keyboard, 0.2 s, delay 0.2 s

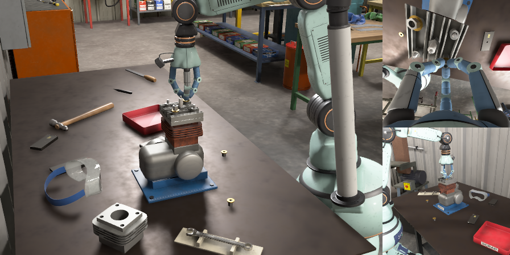R -18 446 1227, 0 100 0, -13 0 99, 7, tips 0 -12 146, 9 5 144, -11 5 145. Base. Camera 711, 0 41 91, 100 0 0

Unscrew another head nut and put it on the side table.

> f1 q25 x3
